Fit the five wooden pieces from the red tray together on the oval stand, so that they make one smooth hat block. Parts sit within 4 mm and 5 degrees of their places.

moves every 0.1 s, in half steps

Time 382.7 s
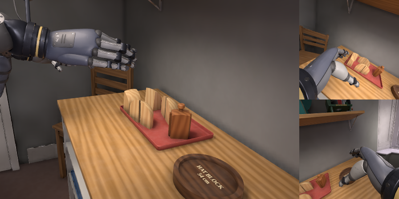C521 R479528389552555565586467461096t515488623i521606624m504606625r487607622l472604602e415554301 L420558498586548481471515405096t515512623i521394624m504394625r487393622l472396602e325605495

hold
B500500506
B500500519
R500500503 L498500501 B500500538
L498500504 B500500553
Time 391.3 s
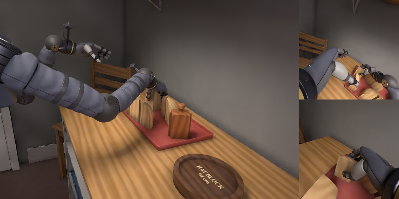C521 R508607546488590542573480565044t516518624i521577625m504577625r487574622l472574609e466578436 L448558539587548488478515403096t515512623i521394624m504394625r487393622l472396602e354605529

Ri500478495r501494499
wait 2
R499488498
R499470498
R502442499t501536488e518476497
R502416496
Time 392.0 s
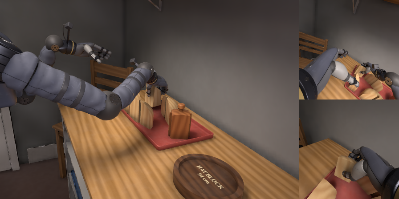C521 R508599546488590542573480565044t516518624i521577625m504576625r488573622l472573609e468576435 L448558539587548488478515404096t515512623i521394624m504394625r487393622l472396602e354605529

R507404483
R510404466500502500500
R518410449
R522416438500502500500
R525422431498504501500
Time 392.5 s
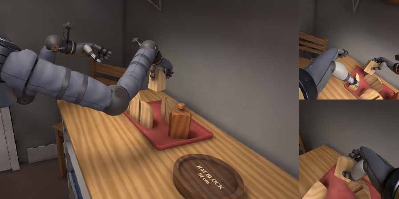C521 R512577536489590542574480564044t516518624i521577625m504577625r488573622l472573609e475569429 L448558539587548488478515404096t515512623i521394624m504394625r487393622l472396602e354605529

R526424428498504501500t500536488
R527432423500504500500
R528440417
R530454411500504500500e520482435
R534466405500504500500
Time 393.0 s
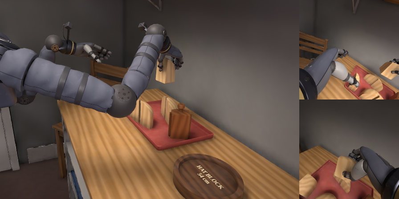C521 R520560512491590542577480560044t515518624i521577625m504577625r488574622l472573609e481563414 L448558539587548488478515404096t515512623i521394624m504394625r487393622l472396602e354605529

R534482403500504500500
R536492402498504501500
R536496402498504501500
R535498400500504500500
R535500400500504500500
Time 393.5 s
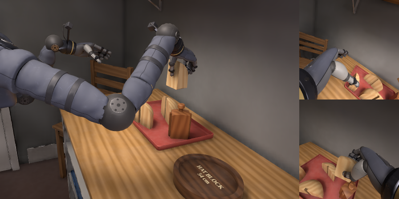C521 R530558486493590542579480557044t515518624i521577625m504577625r488574622l472573609e482563394 L448558539587548488478515404096t515512623i521394624m504394625r487393622l472396602e354605529

R535498400500504500500
R535498400500506500500
R535498400
R536498402500504500500
R536500402500504500500
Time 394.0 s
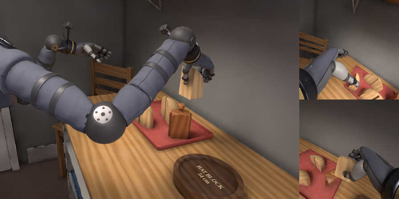C521 R540558459494590543582479554044t515518624i521577625m504577625r488574622l472573609e478561375 L448558539587548488478515404096t515512623i521394624m504394625r487393622l472396602e354605529

R533504401498506501500e479480439
R533510401
R534522405500504500500
R532540409500504500500
R530554418500506500500
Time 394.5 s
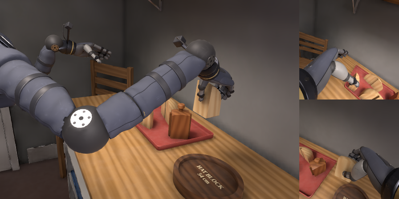C521 R550565433496590543584480551044t515518624i521577625m504577625r488574622l472573609e471558360 L448558539587548488478515404096t515512623i521394624m504394625r487393622l472396602e354605529

R526566426
R523574432500504500500
R523578435497504500500
R522578438497504500500
R520574442500504500500
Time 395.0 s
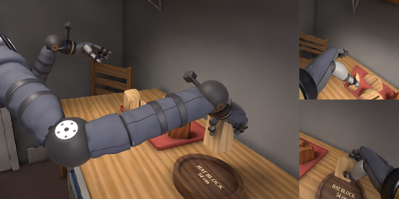C521 R556585416498591542586480548044t515518624i521577625m504577625r488574622l472573609e465562354 L448558539587548488478515404096t515512623i521394624m504394625r487393622l472396602e354605529

R516560452
R510542466
R506522481
hold
hold
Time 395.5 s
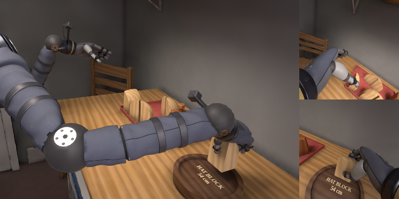C521 R559593409498590543586480547044t515518624i521577625m504577625r488574622l472573609e464565355 L448558539587548488478515404096t515512623i521394624m504394625r487393622l472396602e354605529

hold
hold
hold
R498496501t500536488m501489498r500493498
hold
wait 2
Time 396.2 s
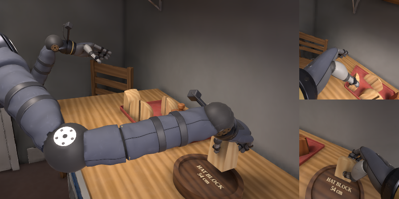C521 R558593409498590543586480547044t514517624i521576625m504577625r487574622l472573609e464565355 L448558539587548488478515404096t515512623i521394624m504394625r487393622l472396602e354605529

R500508500501502502500
R498520501501502504500
R498526501
R500524500
R500520500
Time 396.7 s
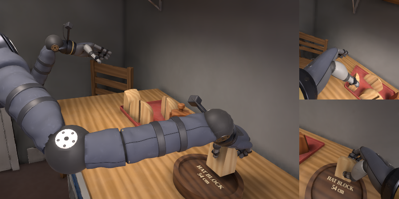C521 R558598410496590543587482546044t514517624i521576625m504576625r487574622l472573609e464567356 L448558539587548488478515404096t515512623i521394624m504394625r487393622l472396602e354605529

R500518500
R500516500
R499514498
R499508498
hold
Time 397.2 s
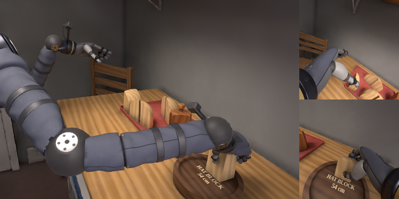C521 R558601409497590543587481546043t514518624i521576625m504576625r487573621l472573609e464569357 L448558539587548488478515404096t515512623i521394624m504394625r487393622l472396602e354605529

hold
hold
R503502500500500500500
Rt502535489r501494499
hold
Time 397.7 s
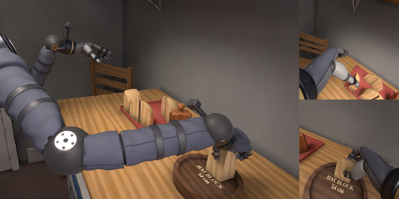C521 R559599409497590544587480546039t514520624i521573625m504575625r487572621l472573609e464568356 L448558539587548488478515404096t515512623i521394624m504394625r487393622l472396602e354605529

Ri499486497r501495499
hold
hold
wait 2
Rt501522494i499491498m500494498r500496499
Rt500505499i500498500m500499500r500499500
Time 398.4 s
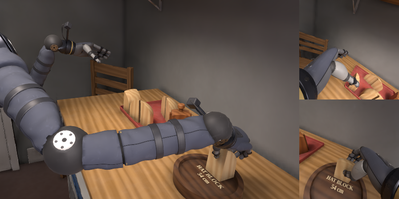C521 R558598409498590544587479546036t515521624i521571624m505574625r488572621l472573609e464568356 L447558539587548488478515404096t515512623i521394624m504394625r487393622l472396602e354605529

Rt500499500i500501500m500501500r500501500l500501500
Rt500498500i500503500m500503500r500503500l500503500
R501518502t499498500i500503500m500503500r500504500l500504500
Rt499496500i500504500m500505500r500506500l500507500
Rt499489500i500512500m500511500r500512500l501512500
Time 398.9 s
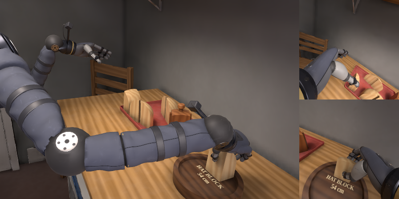C521 R559601409497590543587481546046t516516624i521577625m505578625r488575621l472576609e464568357 L448558539587548488478515403096t515512623i521394624m504394625r487393622l472396602e354605529

Rt499488500i499514500m500508500
Rt500493500i499508500
Rt500499500i500500501
Rl500501500
Rt500502500i500498500
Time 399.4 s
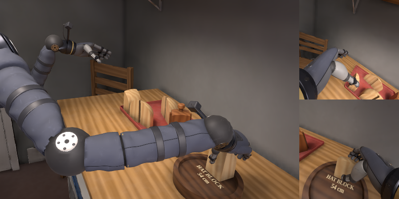C521 R559601409497590543587481546066t515506624i521587626m505586625r488586621l473588609e464568357 L448558539587548488478515404096t515512623i521394624m504394625r487393622l472396602e354605529

Rl499501500
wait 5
R500502500
hold
hold
hold
R498486501t500495500i500505500m499505500r500506500l500505499 L492506513500496500500
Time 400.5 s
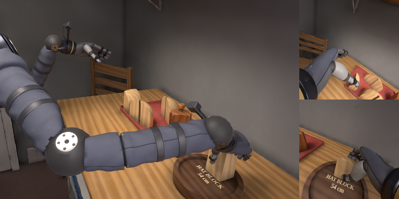C521 R559601409497590543587481546064t515507624i521587625m505586625r488586621l472589609e464569357 L448558539587548488478515404096t515512623i521394624m504394625r487393622l472396602e354605529

R497468502m499506500 L483514529500492500500
R497438502498500501500l500504499 L472526547500488500500
R494416509498498501500 L463532562500482500500
R480414531494488499500i500501500 L459536570500480500500e440508498
R465430558490478497500 L462536568500482500500e443506498
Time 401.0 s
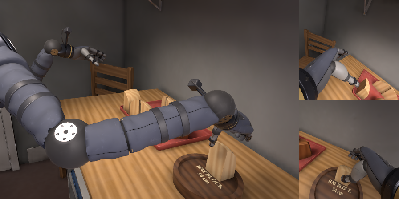C521 R557585412495591541585482549074t515502624i521591625m504592625r488592621l472594608e466562355 L440565553587548499491515402096t515512623i521394624m504394625r487393622l472396602e343607529

R455458578487470495500 L470530555500484500500e456504497
R447484591484466491500 L480520538500488500500e473504497
R446496597486464490500 L491510519e488502496
R443498596486464490500 L496504505
R443496596486464490500
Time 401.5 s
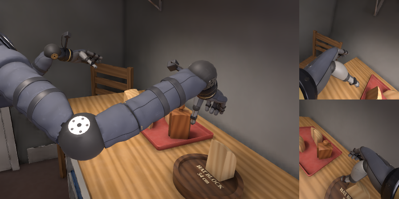C521 R542579435492596526565485575075t515502624i521592625m504592625r488592621l472594608e470562361 L435570561587548506499515401096t515512623i521394624m504394625r487393622l472396602e336608528

R443496596488464489500
R443496596488464486500
R442498595488464486500
R442498595491464487500
R440498596492464486500
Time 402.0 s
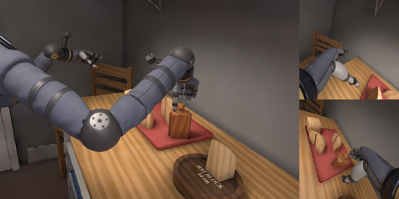C521 R527579460497599513534488593075t515502624i521592625m504592625r488592621l472594608e476565375 L435570561587548506499515401096t515512623i521394624m504394625r487393622l472396602e336608528

R440498596491464484500
R440496593491464484500
R440496593494464485500
R440498593496464483500
R440498593497464482500
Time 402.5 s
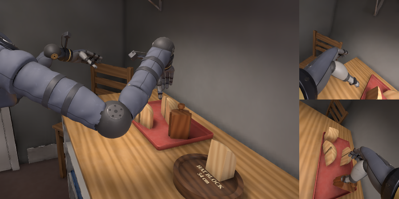C521 R511578485509599507500493600075t515502624i521592625m504592625r488592621l472594608e480567394 L435570561587548506499515401096t515512623i521394624m504394625r487393622l472396602e336608528

R440498593497464482500
R440498593499466484500
R440498593500466483500
R441498590502464482500
R441498590502464482500
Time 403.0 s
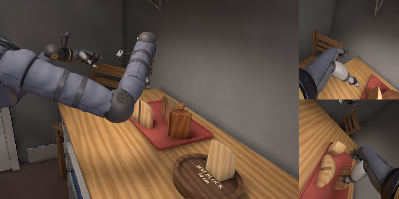C521 R495578510523597511466497594075t515502624i521592625m504592625r488592621l472594608e480567415 L435570561587548506499515401096t515512623i521394624m504394625r487393622l472396602e336608528

R441498590505464482500
R443504589506464484500
R452524575505470487500
R465546554505478489500
R481552528
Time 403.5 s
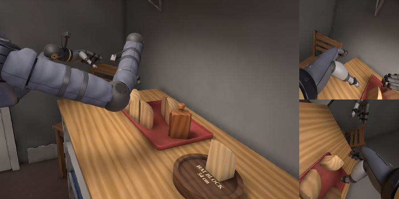C521 R482582532531592522441500580075t515502624i521592625m504592625r488592621l472594608e475567431 L435570562587548506499515401096t515512623i521394624m504394625r487393622l472396602e336608528

R493546507502496499500
R502526499
hold
hold
hold
hold
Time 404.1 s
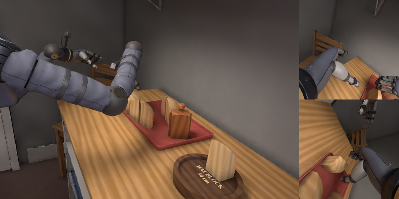C521 R481589533531592524439500579075t515502624i521592625m504592625r488592621l472594608e474570431 L435570561587548506499515401096t515512623i521394624m504394625r487393622l472396602e336608528

Re485518510
Re472534519
Re468536525
Re472528522
hold
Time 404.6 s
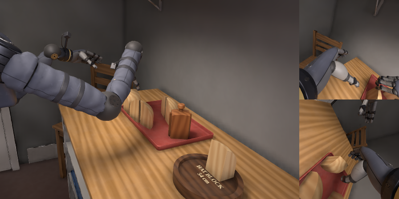C521 R481589533531592524439500579075t515502624i521592625m504592625r488592621l472594608e467577435 L435570562587548506499515401096t515512623i521394624m504394625r487393622l472396602e336608528

hold
hold
R500520500t500503500i500499500m500499500r500495500l501496501e503504490
R500542500t501512500i500494500m500497500e506506481
R502562499t500504500i500496500m500496500l500498501
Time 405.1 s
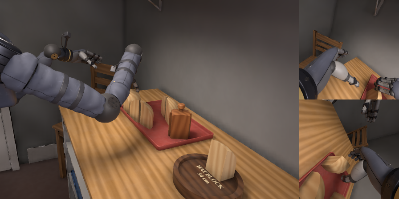C521 R481593533531592524439500579069t515506624i521590625m504591625r488588621l473590609e468578434 L435570562587548506499515401096t515512623i521394624m504394625r487393622l472396602e336608528

R503570498t500510500i500494500m500496500l500499500
R502566499t500497500i500499500
R500550500
R497528500
R497510500l500500501
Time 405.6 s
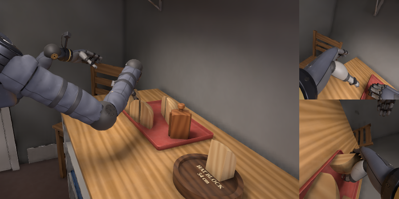C521 R482607532531592523439500579064t515508624i521586625m504587625r488587621l473589609e465583431 L435570561587548506499515401096t515512623i521394624m504394625r487393622l472396602e336608528

hold
hold
hold
Rt500505500i500495500m500496500r500495500l500496500
Rt500506500m500495500
Rt500506500i500495500m500495500r500495500l500496500
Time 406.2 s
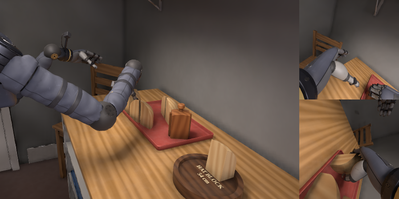C521 R482608532531592524439500579058t515510624i521583625m504584625r488584621l473585609e465583431 L435570561587548506499515401096t515512623i521394624m504394625r487393622l472396602e336608528

Rt500505500i500495500m500495500r500495500l500496500
Rt500504500i500495500m500495500r500495500l500496500
Rt500504500i500495500m500495500r500495500l500496500
Rt500504500i501500500m500495500r500495500l500496500
Rt500499500i500501500m500495500r500496500l500496500
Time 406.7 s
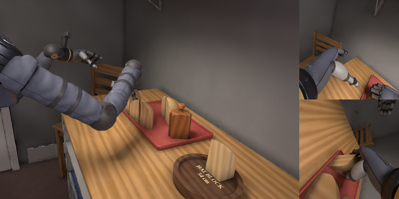C521 R482607533531592524439500579048t515515624i521578625m504577625r488576621l473579609e465583431 L435570561587548506499515401096t515512623i521394624m504394625r487393622l472396602e336608528

Rt500507500i500496500m500499500r500496500l500496500
Rt501522496i499488498m501496499r500498500
Rt503536491i499482497m501493498r500497500
Rt503537489i499481496m500491497r500495499
Rt503537488i500478495m500488497l500497500
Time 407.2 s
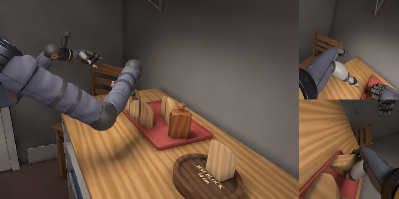C521 R482607532531592524439500579044t516518624i520578625m504577625r487576622l473575609e465583431 L435570561587548506499515401096t515512623i521394624m504394625r487393622l472396602e336608528

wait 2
Rt502536488
hold
R500498500
R500484500
R500462500
R500432500502502499500
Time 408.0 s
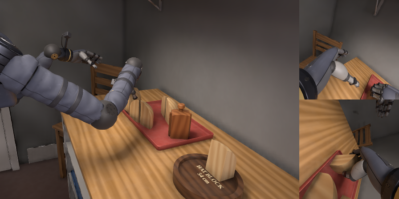C521 R482604533531592524439500579044t516518624i521577625m504576625r487575621l473573609e466582431 L435570562587548506499515401096t515512623i521394624m504394625r487393622l472396602e336608528

R500410497
R506400484500506500500
R511402468500514500500
R522420443500524500500
R529436426500530500500
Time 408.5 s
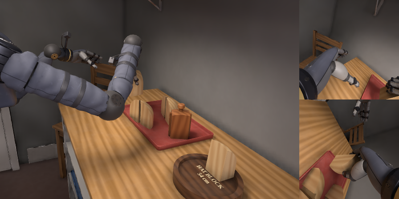C521 R483582528533592521445500584044t516518624i521577625m504576625r487575621l473573609e472574430 L435570562587548506499515401096t515512623i521394624m504394625r487393622l472396602e336608528

R534452413500534500500t500536488r501495499
R536460409500538500500
R535470407498538501500
R536478404498536501500
R537486403500536500500
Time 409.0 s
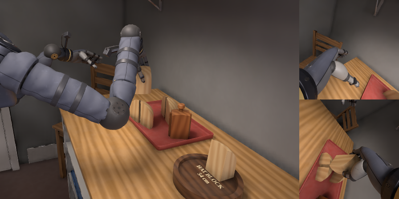C521 R494570501538592508479500598044t516518624i521577625m504576625r488575621l473573609e477573412 L435570562587548506499515401096t515512623i521394624m504394625r487393622l472396602e336608528

R539492402500536500500
R539496402498534501500
R537498403498534501500
R537500403499534498500
R539498402499534498500
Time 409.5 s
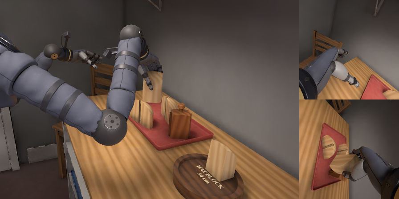C521 R505569474539592496511500599044t516518624i521577625m504576625r488575621l473573609e476574392 L435570562587548506499515401096t515512623i521394624m504394625r487393622l472396602e336608528

R539498402498536501500e486498432
R539498402498536501500
R537500403500534500500
R539498402499534498500
R539498402499534498500
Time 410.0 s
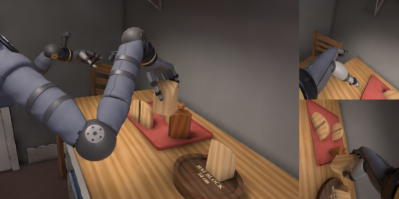C521 R516569447536592483542500591044t516518624i521577625m504576625r488575621l473573609e472571372 L435570561587548506499515401096t515512623i521394624m504394625r487393622l472396602e336608528

R540498404500536500500
R540500404498536501500
R539500402498536501500e476488451
R539502402499538498500
R539502402499540498500
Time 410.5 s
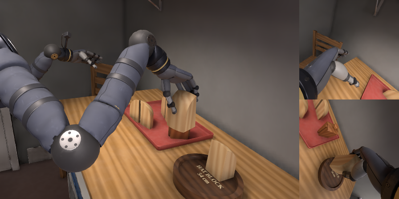C521 R526570421528592473570500571044t516518624i521577625m504576625r488575621l473573609e465568358 L435570561587548506499515401096t515512623i521394624m504394625r487393622l472396602e336608528

R538502408500538500500t499536488
R535502414500536500500
R528502432497528500500
R518500453497520500500
R508500477
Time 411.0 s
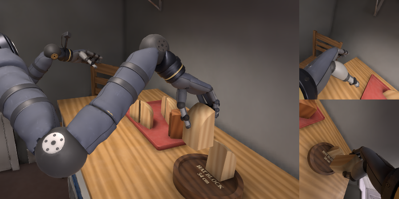C521 R535571400519592465588500548044t515518624i521577625m504576625r488575621l473573609e461566352 L435570561587548506499515401096t515512623i521394624m504394625r487393622l472396602e336608528

hold
hold
hold
hold
R500510507501502502500
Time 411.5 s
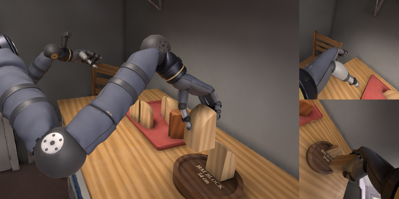C521 R535571399519592465588500547044t515518624i521577625m504576625r488575621l473573609e461566352 L435570561587548506499515401096t515512623i521394624m504394625r487393622l472396602e336608528

R501524512
R501546509
R500564503
R499574498
R499574498
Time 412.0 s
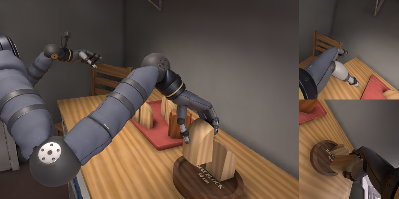C521 R535584400517592465588501547044t515517624i521577625m504576625r488575621l473573609e457572352 L435570561587548506499515401096t515512623i521394624m504394625r487393622l472396602e336608528

R498568501
R498560501
R500544500
R500530500
R500518500
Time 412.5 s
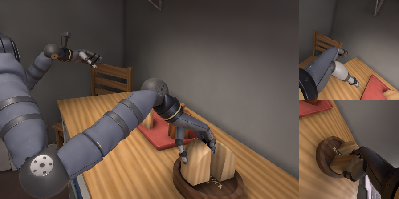C521 R535599400517592465589501547044t515517624i521577625m504576625r488575621l473573609e452579352 L435570561587548506499515401096t515512623i521394624m504394625r487393622l472396602e336608528

R498516501
R498514501
R498514501
hold
hold
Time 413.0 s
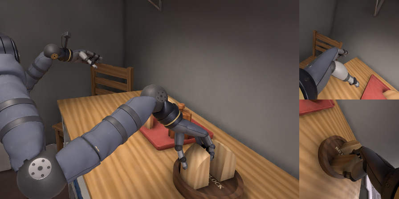C521 R535602401518592465589501547044t515517624i521577625m504576625r488575621l473574609e451580352 L435570561587548506499515401096t515512623i521394624m504394625r487393622l472396602e336608528

hold
R500502500t501528493i500484497m501491498r500496499
Rt500510498i500495499m500497499r500499500l500499500
Rt500499500i500501500m500501500r500501500l500501500
Rt500498500i500502500m500502500r500502500l500502500
Rt500498500i500503500m500503500r500504500l500504500
Rt500497500i500504500m500504500r500504500l500505500
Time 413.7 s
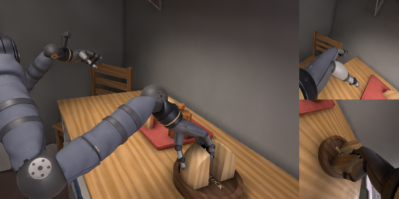C521 R535603401518592465588501547050t514514624i521579625m504579625r488578621l473576609e451580352 L435570561587548506499515401096t515512623i521394624m504394625r487393622l472396602e336608528

Rt500489500i500510500m500510500r500510500l500511500
Rt500492500i500507500m500507500r500508500
Rt500496500i500503500m500504500
Rl500502500
Rl500502500
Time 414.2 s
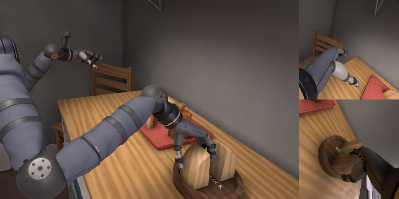C521 R535603401518592465588501547065t514506624i521587625m504587625r488587621l473587609e451580352 L435570561587548506499515401096t515512623i521394624m504394625r487393622l472396602e336608528

hold
hold
R500482500t501492500i500508500m500508500r500509500l500508497
R500462503501500502500t501490500i500511500m500511500r500511500
R500442517503500500500m500509500l500508497
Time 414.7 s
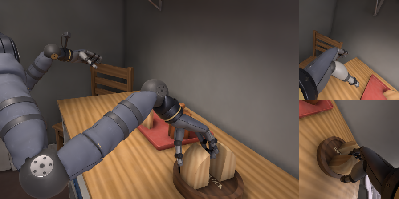C521 R535597401517592466589501547082t515499624i521596626m504595625r488596622l473596607e452579352 L435570561587548506499515401096t515512623i521394624m504394625r487393622l472396602e336608528

R498428536506502501500t500496500
R496422554508502501500
R497422566511504502500
R497428573511504502500
R496434578511504502500
